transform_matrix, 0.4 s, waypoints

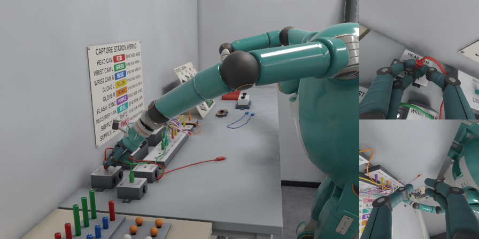R 414 -309 1005, -12 74 -67, -97 7 25, 23, tips 0 -21 145, 12 19 147, -12 19 147. L 702 331 874, 72 3 -69, 30 -92 27, 0, tips 0 11 144, 12 -15 147, -12 4 144. Base. Camera 201 1359 1275, 25 -94 -24, -97 -25 -3
right matrix: -0.225 -0.967 -0.118 0.414 -0.674 0.067 0.736 -0.309 -0.704 0.245 -0.667 1.005; gripper: 0.023; thumb: 0.000 -0.021 0.145; index: 0.012 0.019 0.147; middle: -0.012 0.019 0.147
left matrix: 0.626 0.295 0.722 0.702 0.399 -0.917 0.029 0.331 0.670 0.270 -0.691 0.874; gripper: 0.000; thumb: 0.000 0.011 0.144; index: 0.012 -0.015 0.147; middle: -0.012 0.004 0.144
base: 0.000 0.000 0.000

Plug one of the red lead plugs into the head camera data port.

right matrix: -0.225 -0.967 -0.119 0.415 -0.674 0.067 0.736 -0.308 -0.703 0.246 -0.667 1.005; thumb: 0.000 -0.020 0.145; middle: -0.012 0.020 0.147
left matrix: 0.633 0.298 0.715 0.701 0.399 -0.916 0.029 0.332 0.664 0.267 -0.699 0.866; thumb: 0.000 -0.005 0.137; index: 0.012 0.001 0.141; middle: -0.012 0.011 0.140
